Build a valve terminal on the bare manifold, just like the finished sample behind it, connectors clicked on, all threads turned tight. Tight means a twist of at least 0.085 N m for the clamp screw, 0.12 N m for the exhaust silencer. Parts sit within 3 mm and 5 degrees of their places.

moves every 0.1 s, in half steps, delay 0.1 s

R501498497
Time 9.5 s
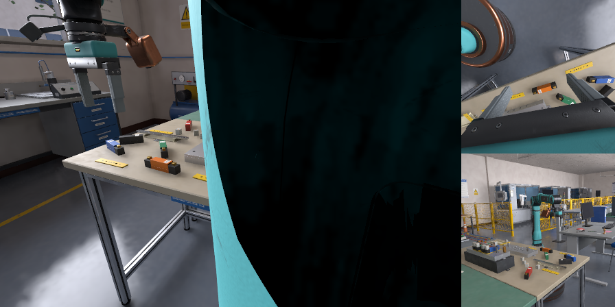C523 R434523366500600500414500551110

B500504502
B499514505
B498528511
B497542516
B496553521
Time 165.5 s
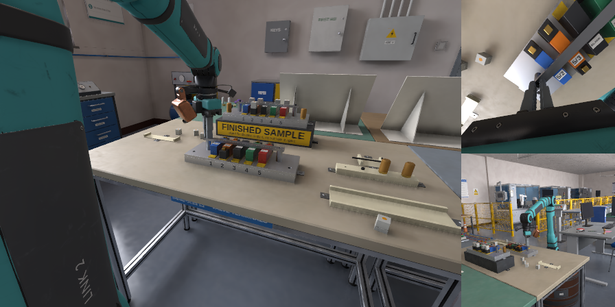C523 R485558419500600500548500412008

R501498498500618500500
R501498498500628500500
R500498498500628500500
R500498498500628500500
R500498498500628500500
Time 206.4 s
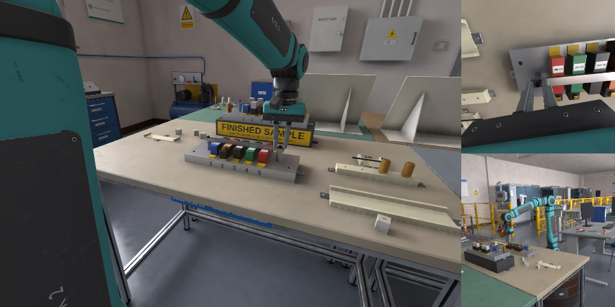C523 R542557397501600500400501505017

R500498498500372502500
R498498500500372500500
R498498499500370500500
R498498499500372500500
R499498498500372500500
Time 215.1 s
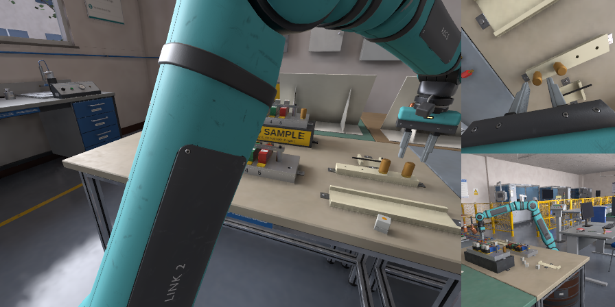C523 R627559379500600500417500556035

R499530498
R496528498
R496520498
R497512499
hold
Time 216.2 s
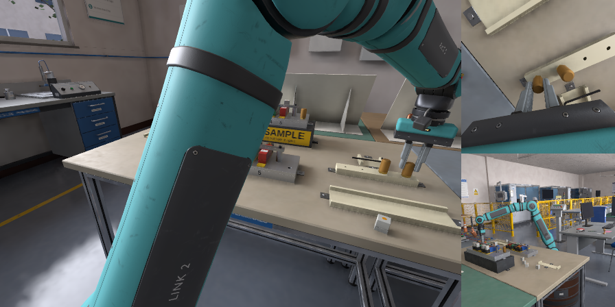C523 R627566379500600500417499556020

R497448499500498500500
R490424500500488500500
R478418500500476500500
R453432502500454500500
R428454503500434500500
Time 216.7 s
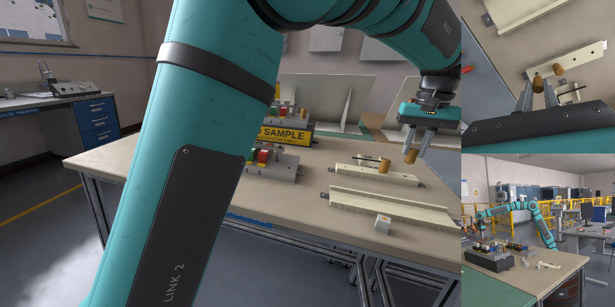C523 R624552380500600500411499545020

R411478504500418500500
R408488506500414500500
R411494505500412500500
R412496507500412500500
R414496505500412500500
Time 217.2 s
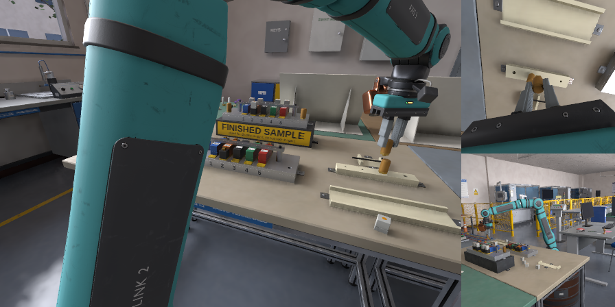C523 R605550381500600500402500480020

R413496505500412502500
R414498504499412502500
R412498505501410503500
R412496504502410501500
R412496506501410501500
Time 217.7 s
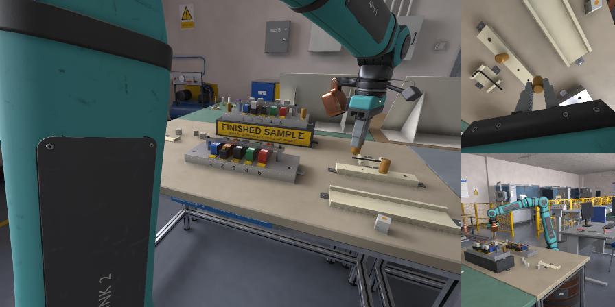C523 R586550382500600500437500422020

R413496506500412500500
R413498506500412500500
R413498504500412500500
R412502505500412500500
R412508505500412502500
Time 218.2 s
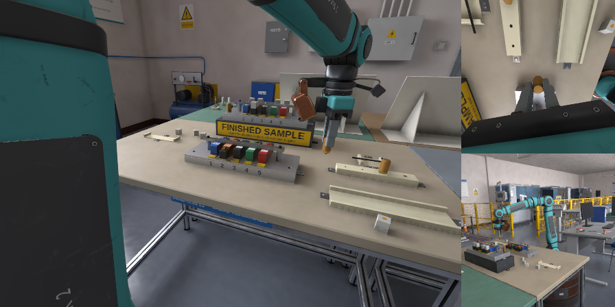C523 R567550383501600500501500400020

R414514507500412502500
R416524505500416502500
R424532504500424500500
R442540502500444500500
R465540500500464500500
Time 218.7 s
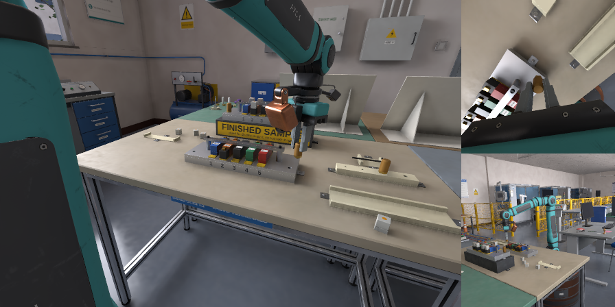C523 R549556385500600500559500419020

R486528499
hold
hold
hold
R498500499
R497504497
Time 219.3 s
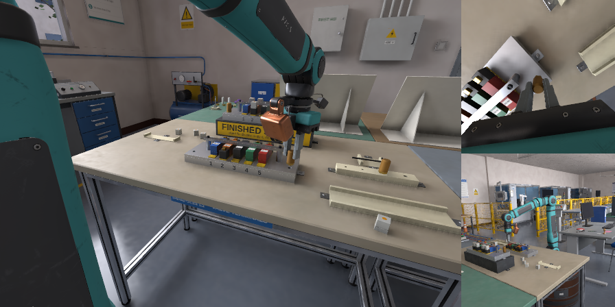C523 R547560385500600500564500423020

R497508497
R497510497
R498510499
hold
R498502499
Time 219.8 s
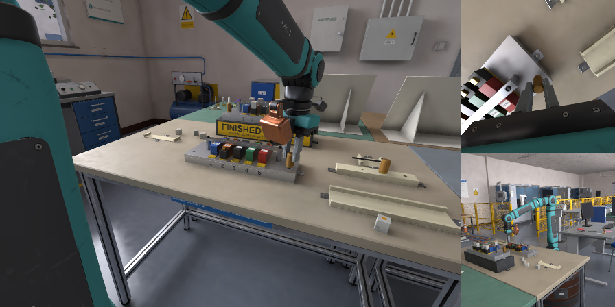C523 R547562385500600500564500423021

hold
hold
R498500499502546501500
R498500499502592501500
R498500499500628500500
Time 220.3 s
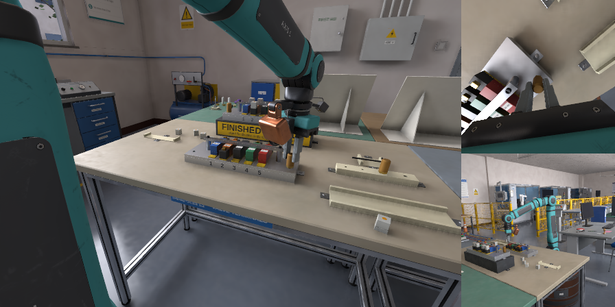C523 R547562385500600500545500411020

R498500499500634500500
R499500498502634501500
R498500498502634500500
R498500498500636500500
R499500498500636500500
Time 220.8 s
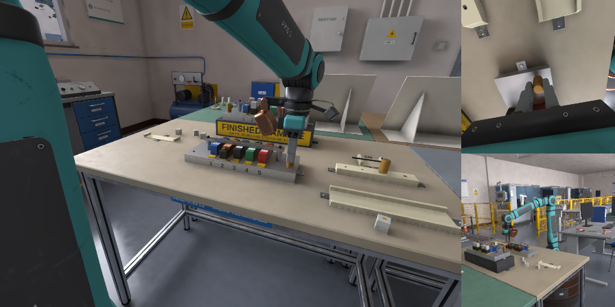C523 R547562385500600500446500416020

R498500497500636500500
R497500497500634500500
R498500496500636500500
R497500497500636500500
R498500498498636500500
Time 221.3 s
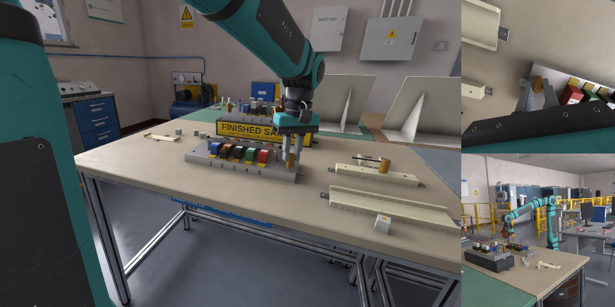C523 R547562385500600500400500504020

R498500496498634500500
R497500497500634500500
R496500497500636500500
R498500497498636501500
R497500497499636502500
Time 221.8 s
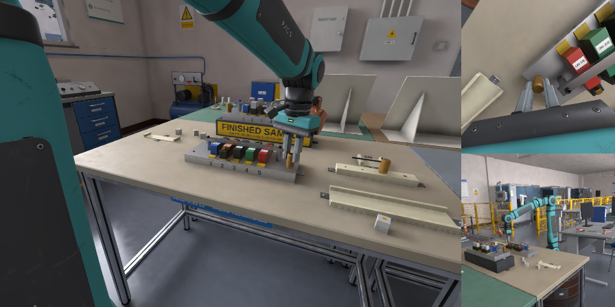C523 R547562385500600500453500588020

R497500496498636499500
R497500497498636499500
R496500498500636500500
R498500498500634500500
R497500497499634503500
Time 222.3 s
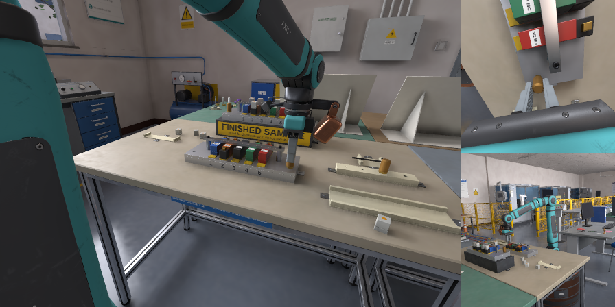C523 R547562385500600500552500585020

R496500498498636501500
R497500497499636501500
R497500498500636500500
R496500498499636502500
R496500497500628502500
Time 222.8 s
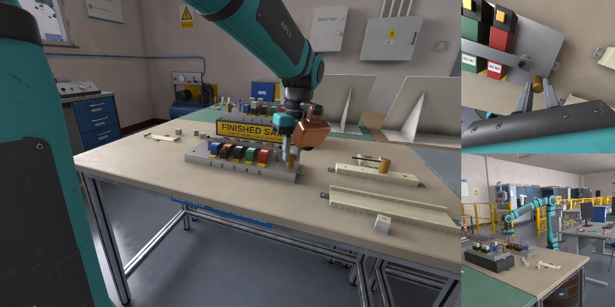C523 R547562385500600500600500498020

R498500498500588502500
R498498498500544500500
hold
hold
hold
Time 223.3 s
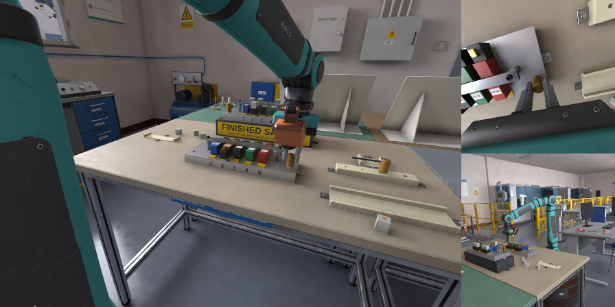C523 R547562385500600500592500460020

R497500499501500502510
R497500499501500502509
hold
hold
R499496498500494500500
R499496498500454500500
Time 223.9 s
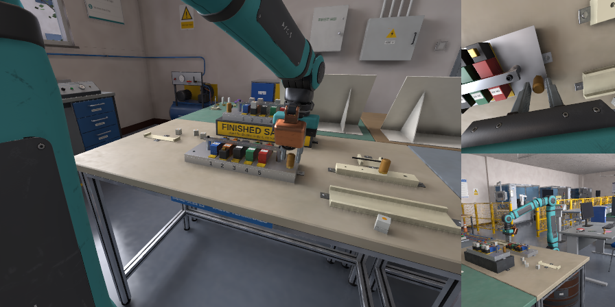C523 R547563385499600500592501460029

R499498498500410500500
R499498498500376500500
R498498498500368498500
R498498498502366498500
R498498500502366499500
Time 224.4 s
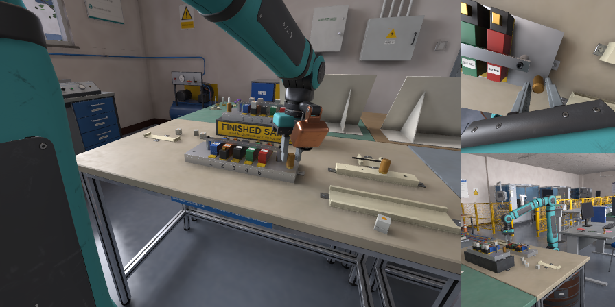C523 R547563385500600500594501533029

R498498499500364500500
R498496499500366500500
R499498498500366500500
R499498498500366500500
R499498498500366500500
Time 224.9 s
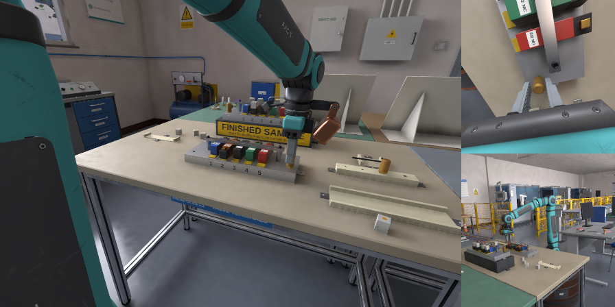C523 R547563385500600500519500598029

R498498498500366500500
R498496498502366500500
R498498499502366501500
R498498499502366501500
R500498500500366500500
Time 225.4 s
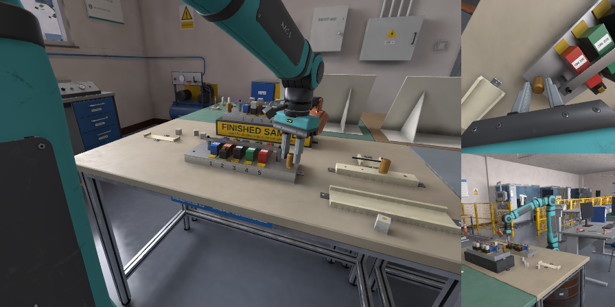C523 R547563385500600500425500566029

R499498498500366500500
R499496498500366500500
R498498498500366500500
R500498498502366500500
R498498500502366500500
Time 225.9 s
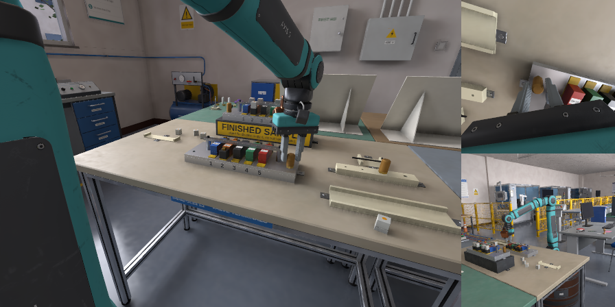C523 R547563385501600500405500468029

R499498497500366500500
R498496499500366500500
R499498499500366500500
R500498500500366500500
R499498498498364501500
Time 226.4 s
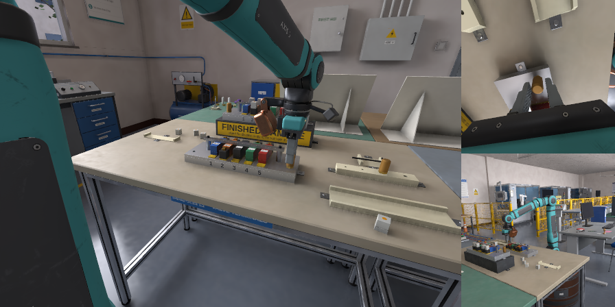C523 R547563385500600501480501402029

R500498500498364500500
R498498500500374500500
R498498499500412500500
R498496499
hold
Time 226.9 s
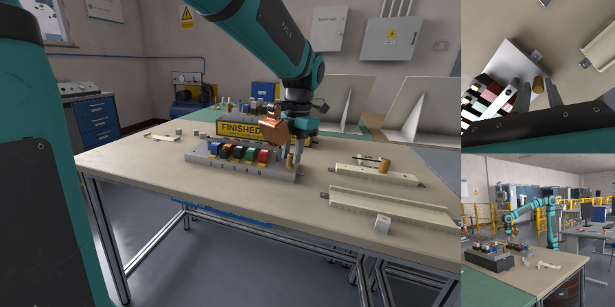C523 R547563385500600500564500423029

hold
hold
R498498499500500500470
hold
hold
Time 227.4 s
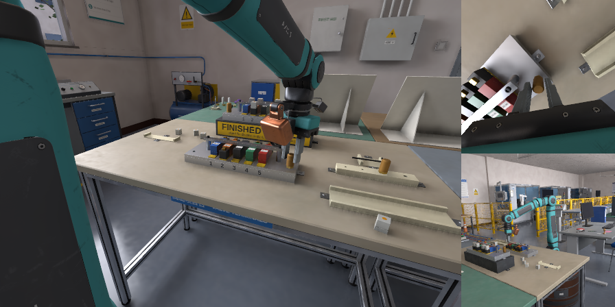C523 R547563385500600500565500424021

hold
R498498499500508500500
R498498499500546500500
R498498499500590500500
R498498499500624500500
R498498499500632500500
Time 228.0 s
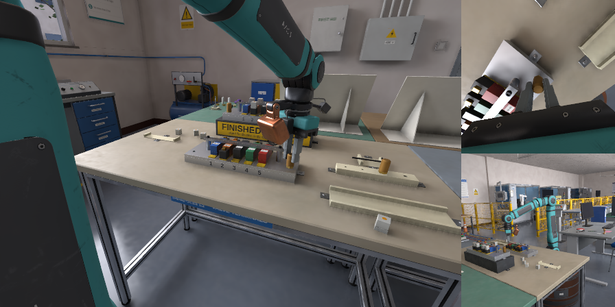C523 R547563385500600500536500407020

R498498499500634500500
R500498500500634500500
R500498498500634500500
R499498498500634500500
R499498498500634500500
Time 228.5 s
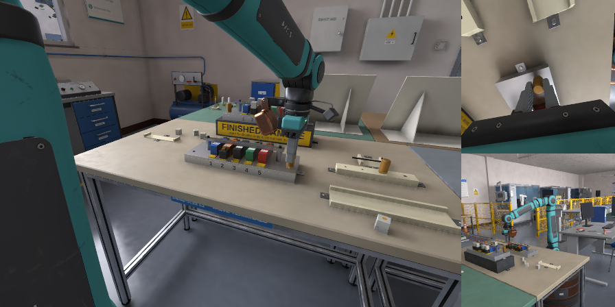C523 R547563385500600500438500422020

R499498499500636500500
R498498499500634500500
R498498499500634500500
R498498498500634500500
R498498498500634500500
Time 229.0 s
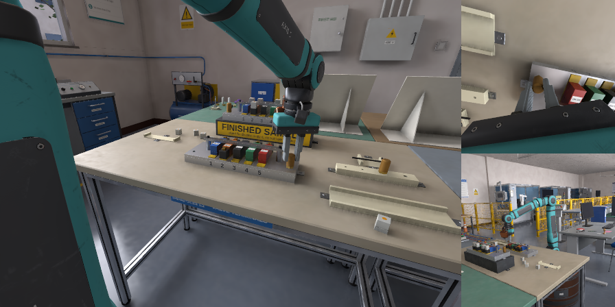C523 R547563385500600500401500514020

R500498498500634500500
R499498498500634500500
R499498498500634500500
R498498499500634500500
R498498499500634500500
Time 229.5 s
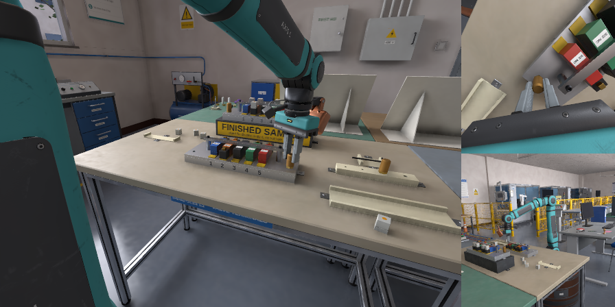C523 R547563385500600500462500593020

R498498499500636500500
R498498500500636500500
R498498498500634500500
R497498499500634500500
R499498498500634500500
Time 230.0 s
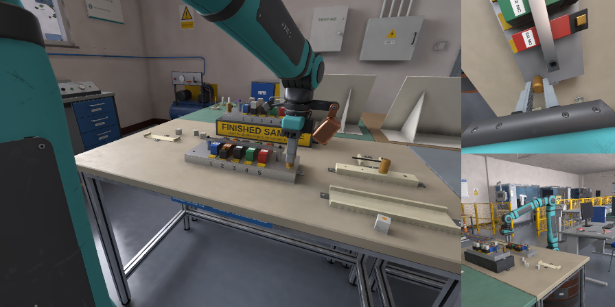C523 R547563385500600500561500579020

R499496499500634500500
R498496499500634500500
R498496499500634500500
R498496500500628500500
R498496500500588500500
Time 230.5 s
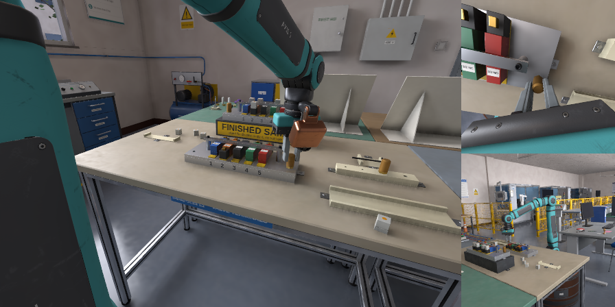C523 R547563385500600500599500487020

R498496500500544500500
hold
hold
hold
R499496498500498500510
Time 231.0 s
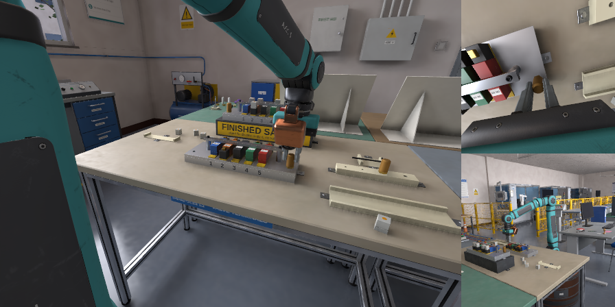C523 R547563385500600500591500459020

R499496498500498500509
hold
hold
R497498499502476499500
R497498499502432499500
R497498499500390500500
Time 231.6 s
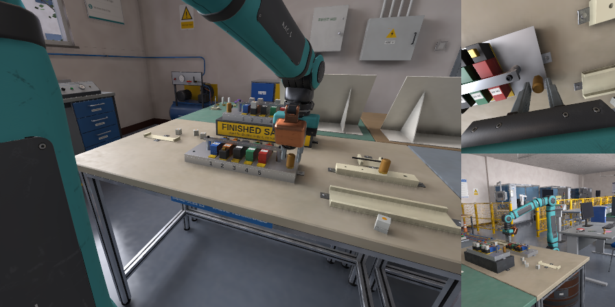C523 R547563385500600500594500466029

R499498498500370500500
R500498500500366500500
R500498498500366500500
R498498499500366500500
R498498499500366500500
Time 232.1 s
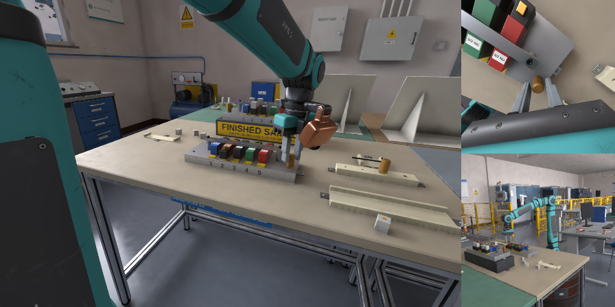C523 R548563385499600500580501560029

R499498499501364499500
R499498498502364499500
R499498498502366499500
R498498498500366500500
R498498498500366500500
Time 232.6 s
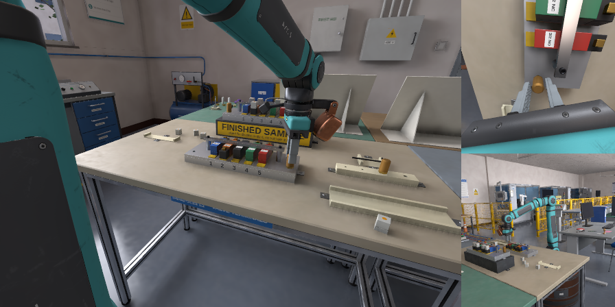C523 R547563385500600500488500599029

R499496498500366500500
R498496499500366500500
R498496499500366500500
R499498498500366500500
R499498498501366502500
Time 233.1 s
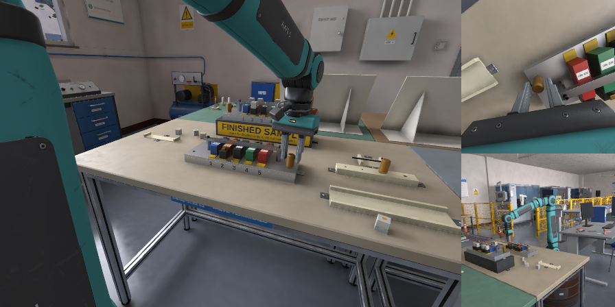C523 R547562385500600499408501539029

R499498498501366502500
R500498500500366500500
R500498500500366500500
R498498499500366500500
R498498499502366501500
